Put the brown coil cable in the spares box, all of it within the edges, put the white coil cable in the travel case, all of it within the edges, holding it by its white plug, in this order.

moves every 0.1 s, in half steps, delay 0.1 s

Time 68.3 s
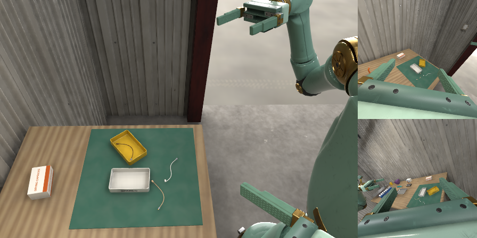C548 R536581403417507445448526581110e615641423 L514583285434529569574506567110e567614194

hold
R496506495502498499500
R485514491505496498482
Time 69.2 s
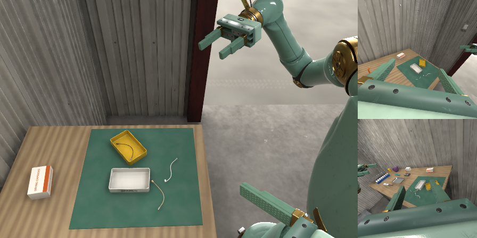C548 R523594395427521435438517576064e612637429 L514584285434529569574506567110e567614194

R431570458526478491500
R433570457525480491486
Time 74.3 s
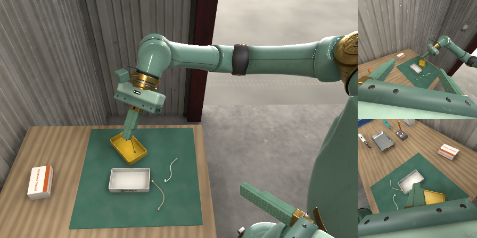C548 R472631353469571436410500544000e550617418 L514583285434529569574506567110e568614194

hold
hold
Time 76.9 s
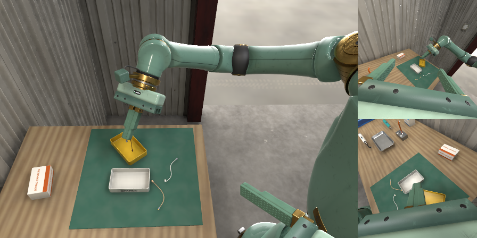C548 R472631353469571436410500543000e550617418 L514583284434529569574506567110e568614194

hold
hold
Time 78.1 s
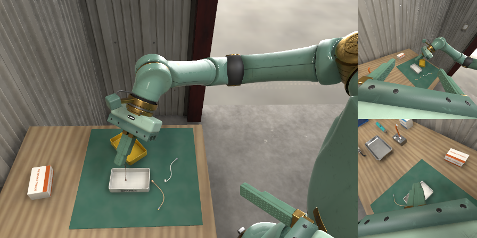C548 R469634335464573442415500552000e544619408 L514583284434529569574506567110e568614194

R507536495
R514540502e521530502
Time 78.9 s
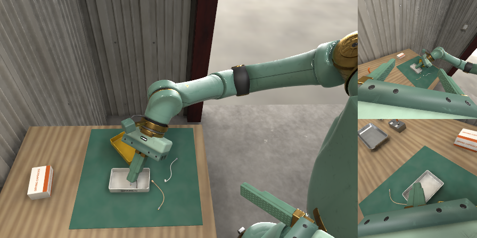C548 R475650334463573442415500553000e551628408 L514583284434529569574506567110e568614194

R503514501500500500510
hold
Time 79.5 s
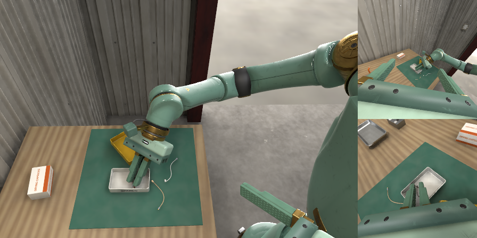C548 R476653334464573442415500553010e552630408 L514583284434529569574506567110e567614194

hold
R503490501
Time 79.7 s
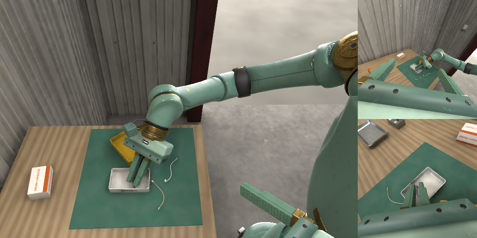C548 R476653334464573442415500553010e552630408 L514583284434529569574506567110e567614194

R506480504
R513466510500502500500
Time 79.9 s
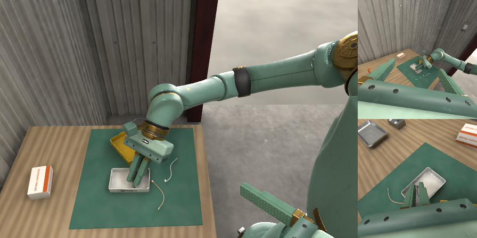C548 R476652335464573442415500553010e552630408 L514583284434529569574506567110e567614194

R526460515502506499500
R553468520502514499500
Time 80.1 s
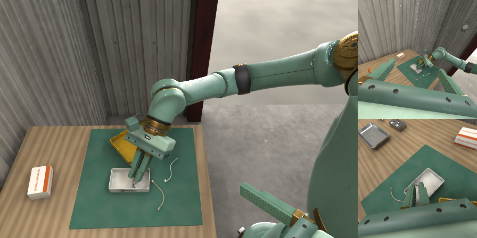C548 R478648336463573443416500554010e552629410 L514583284434529569574506567110e567614194

R576482523501522497508e547510543
R593494527503526497500e557514545
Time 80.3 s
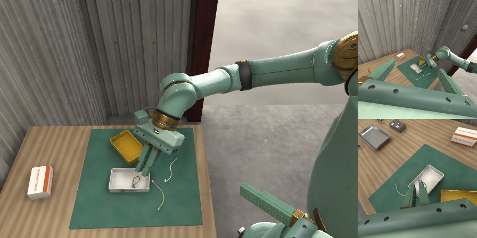C548 R484645338460573446420500559013e555628414 L514583284434529569574506567110e568614194

R595500526503526497500
R574504520503520497500
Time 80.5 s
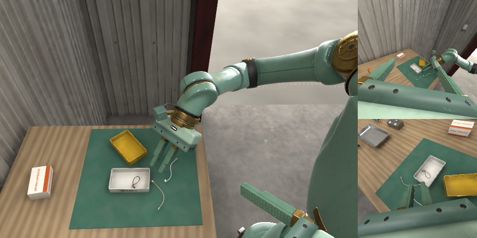C548 R494645341455574450426500567018e561629418 L514583284434529569574506567110e568614194

R549502511501514497500
R524502505
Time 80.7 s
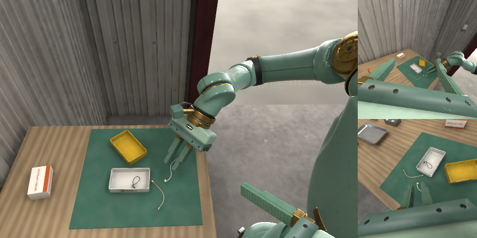C548 R499645342453575453430500571018e566630422 L514583284434529569574506567110e568614194

R510500502502502499500
hold
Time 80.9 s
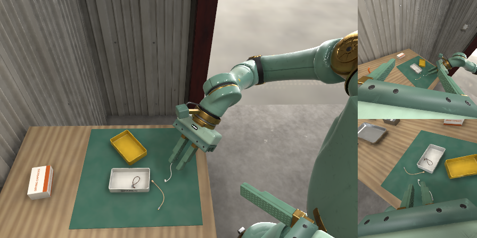C548 R502645343452575455432500573018e567630423 L514583284434529569574506567110e568614194

R500498500500500500500
hold
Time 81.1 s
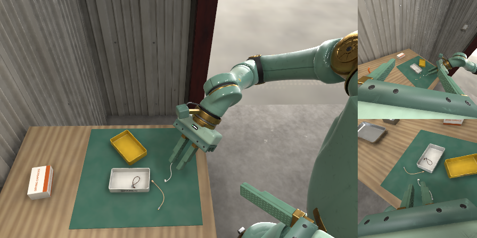C548 R502645343452575456432500573018e567630423 L514583284434529569574506567110e568614194

hold
hold
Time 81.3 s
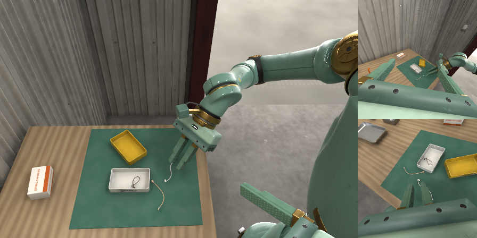C548 R502645343452575455432500573018e567630423 L514583285434529569574506567110e567614194

hold
hold
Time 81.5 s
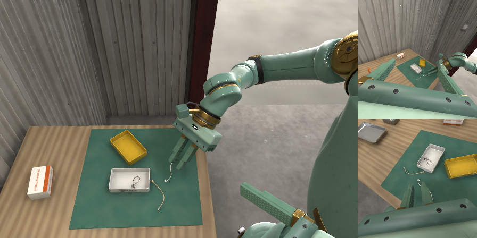C548 R502645343452575455432500573018e567630423 L514583285434529569574506567110e567614194

hold
hold
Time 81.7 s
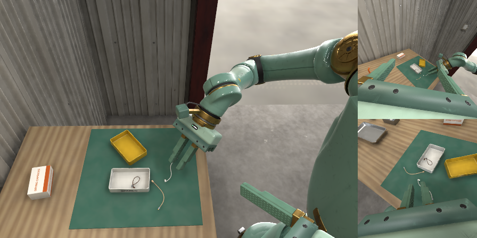C548 R502645343452575455432500573018e567630423 L514583284434529569574506567110e567614194

R499502498500502500500
R492508491500506500500
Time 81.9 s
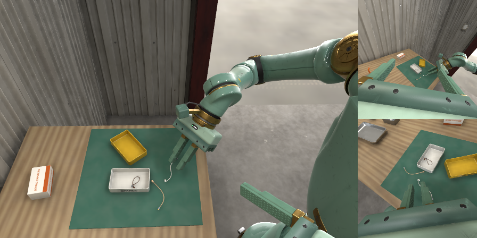C548 R502645343452575455432500573018e567630423 L514583284434529569574506567110e567614194

R481518482500512500500
R472526475500516500500e465480489
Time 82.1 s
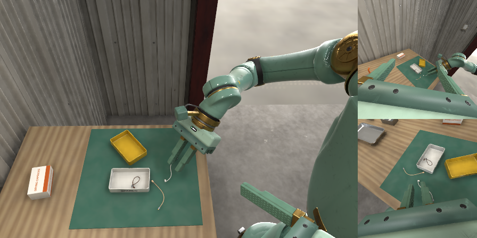C548 R501646342451575457434500575018e567630422 L514583285434529569574506567110e568614194

R468532472500518500500e440436509
R475534483500514500500e451436513
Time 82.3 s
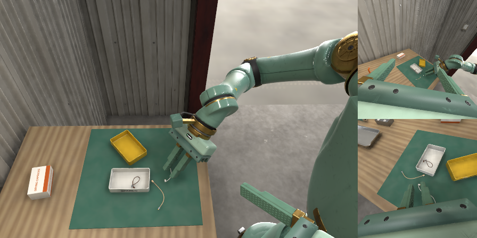C548 R498649339448575460439500579018e563630420 L514583284434529569574506568110e568614194

R485532491500508500500e474462505
R497522497e490484502
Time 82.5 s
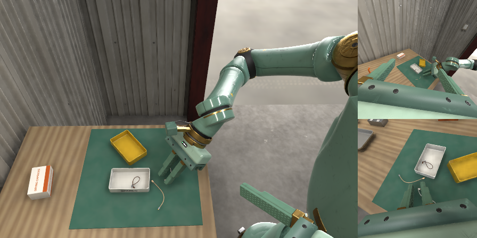C548 R495653337446575462443500582018e557623421 L514583284434529569574506567110e567614194

R500514500e497492503
hold
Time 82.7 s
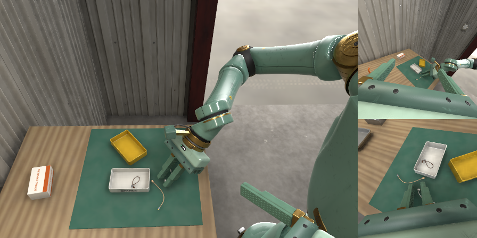C548 R495655337446575463443500582018e556621422 L514583285434529569574506567110e568614194

hold
hold
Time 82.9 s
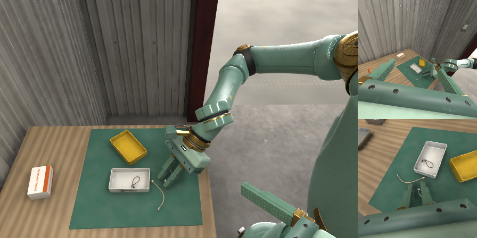C548 R495655337446575462443500582018e556620422 L514583285434529569574506567110e568614194

R500504500500500500482
hold
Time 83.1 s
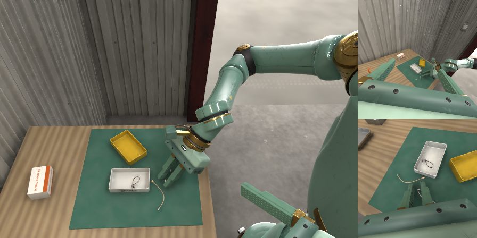C548 R495655337446575462443500582018e556620422 L514583284434529569574506567110e568614194

hold
hold
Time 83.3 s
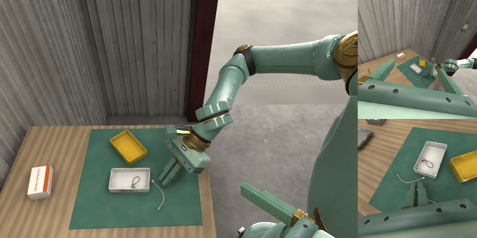C548 R495655337445575462443500582005e556620422 L514583284434529569574506567110e568614194

R502502504
R503496507
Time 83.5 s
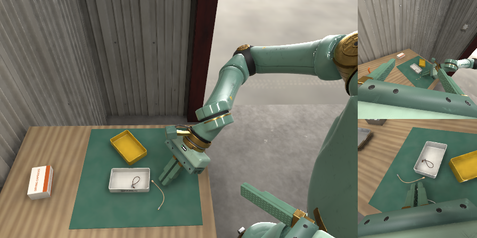C548 R495655337445575462443500582005e556620422 L514583284434529569574506567110e568614194

R506484515
R510468522500498500500
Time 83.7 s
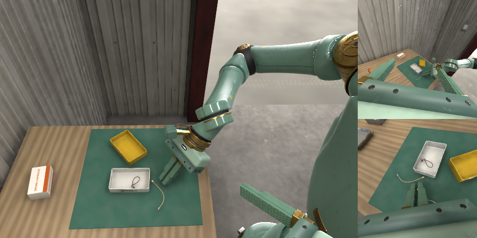C548 R495655338446575462443500582005e557620423 L514584284434529569574506567110e568614194

R514456531500496500500
R518448540500496500500
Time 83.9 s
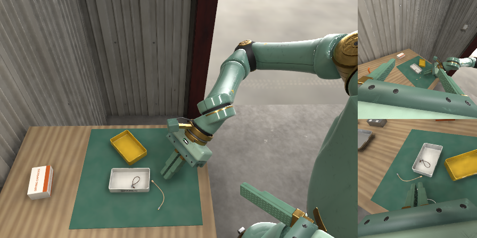C548 R496651340446575462442500582005e557618425 L514583285434529569574506567110e568614194

R521446543500496500500
R522446545500496500500
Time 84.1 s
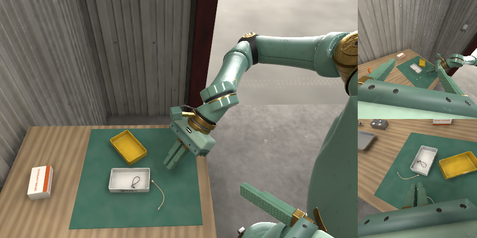C548 R498645345446575461441500581005e560614429 L514583284434529569574506567110e568614194

R519448542498496501500
R515448535498494501500
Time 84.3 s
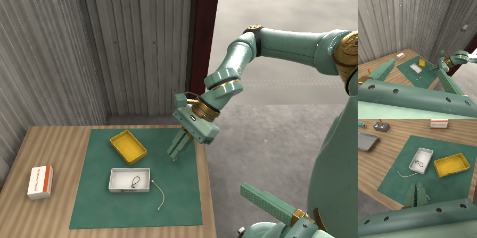C548 R500641348446575461440500580005e562610433 L514583284434529569574506567110e568614194

R506448524
R494448516500496500500
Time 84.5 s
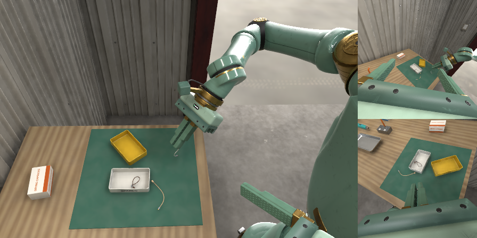C548 R502635353447574459439500579005e566606437 L514583285434529569574506567110e568614194

R477454512500496500500
R457464517498494501500
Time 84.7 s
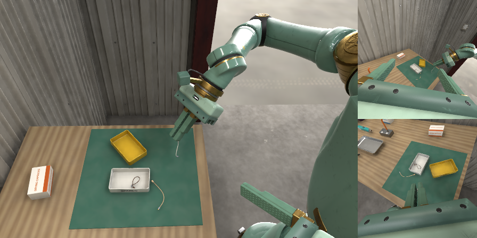C548 R501629354448574458438500578005e566603438 L514583284434529569574506567110e568614194

R437476521
R418486527499496503500
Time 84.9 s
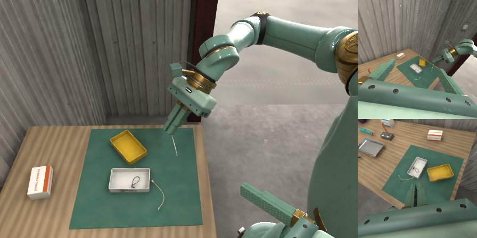C548 R496626356449574457436500577005e565602438 L514583284434529569574506567110e568614194

R404494531501496502500
R401498533499496503500
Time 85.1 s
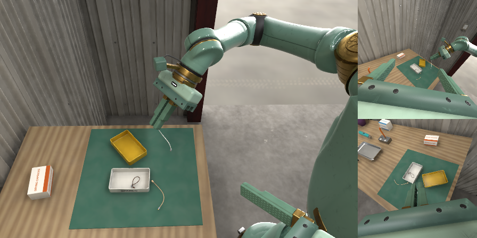C548 R489625358449574456435500576005e562602436 L514583285434529569574506567110e568614194

R408500530499496503500
R420498527
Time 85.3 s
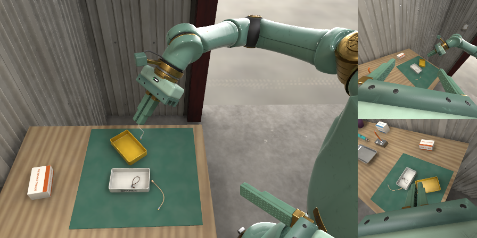C548 R476625362450573454433501574005e558602433 L514583284434529569574506568110e568614194

R440500522501498502500
R461500515
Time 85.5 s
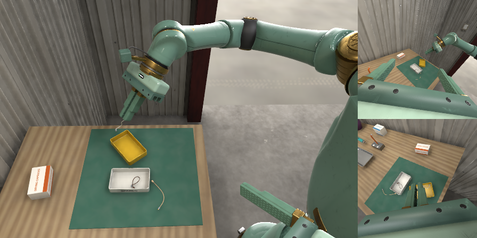C548 R468625365450573453432501574005e555602430 L514583285434529569574506568110e568614194

R480500509
R493498503
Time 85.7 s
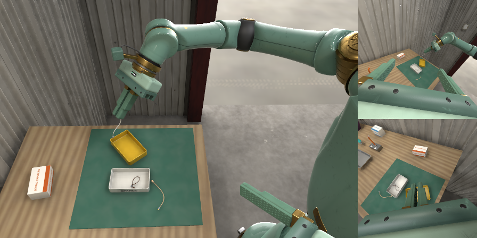C548 R465625366450573453432501573005e552602428 L514583284434529569574506567110e568614194

hold
hold
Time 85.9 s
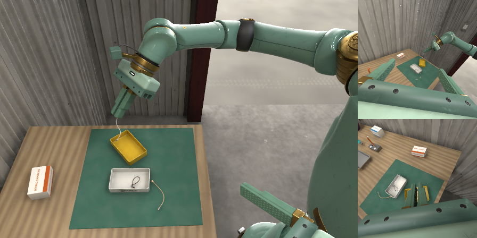C548 R464625366450573453432500573005e552602428 L514583284434529569574506567110e568614194

hold
hold
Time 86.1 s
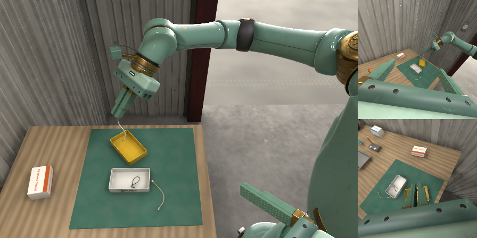C548 R464625366450573453432500573005e552602428 L514583284434529569574506567110e568614194

hold
hold
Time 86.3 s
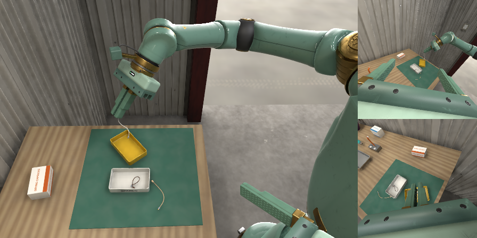C548 R464625366450573453432500573005e552602428 L514583284434529569574506567110e568614194

hold
hold
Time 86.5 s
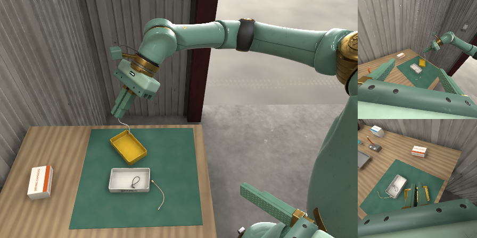C548 R464625366450573453432500573005e552602428 L514583284434529569574506567110e568614194

hold
hold
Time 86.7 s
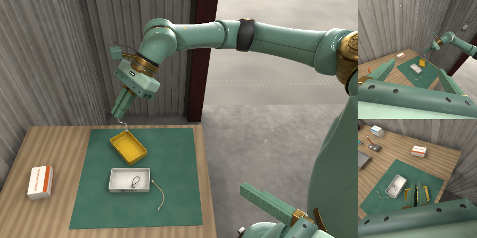C548 R464625366450573453432500574005e552602428 L514583284434529569574506567110e568614194

hold
hold
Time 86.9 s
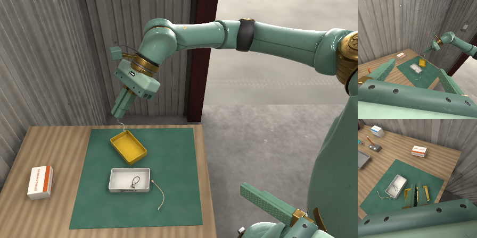C548 R464625366450573453432500574005e552602428 L514583284434529569574506567110e568614194

hold
hold
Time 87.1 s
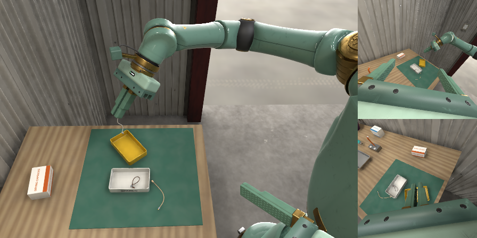C548 R464625366450573453432500574005e552602428 L514583284434529569574506567110e568614194

hold
hold
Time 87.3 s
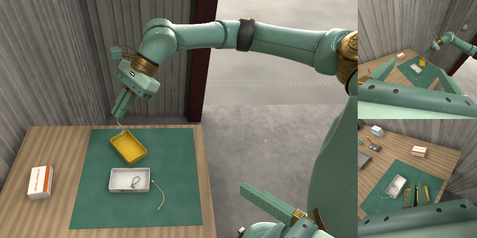C548 R464625366450573453432500574005e552602428 L514583284434529569574506567110e568614194

hold
hold
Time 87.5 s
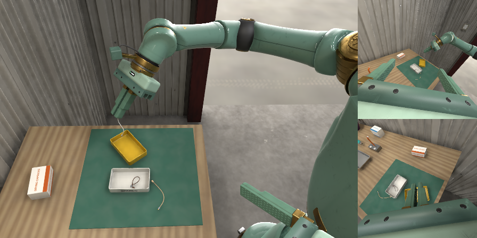C548 R464625366450573453432500574005e552602428 L514583284434529569574506567110e568614194

hold
hold
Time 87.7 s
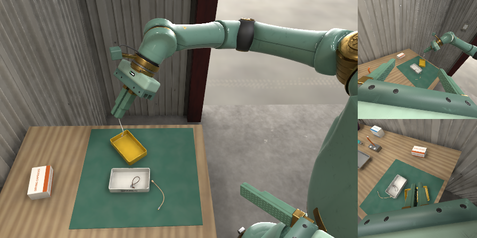C548 R464625366450573453432500574005e552602428 L514583284434529569574506567110e568614194

hold
hold
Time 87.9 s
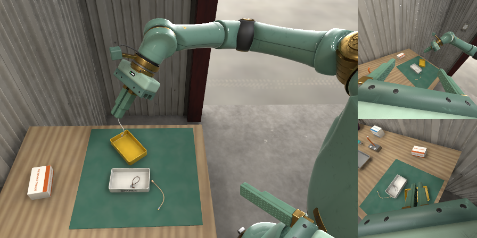C548 R464625366450573453432500574005e552602428 L514583284434529569574506567110e568614194

hold
hold
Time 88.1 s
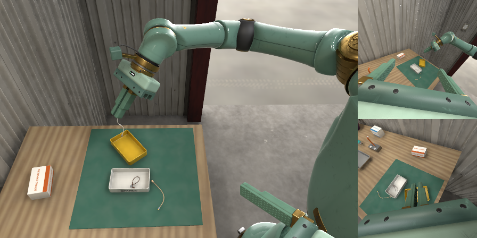C548 R464625366450573453432500574005e552602428 L514583284434529569574506567110e568614194

hold
hold
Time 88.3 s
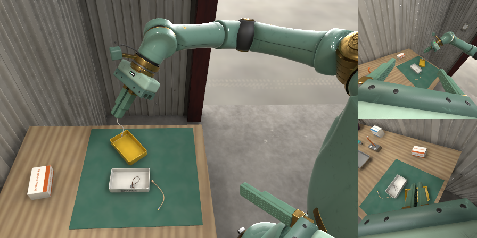C548 R464625366450573453432500574005e552602428 L514583284434529569574506567110e568614194

hold
hold
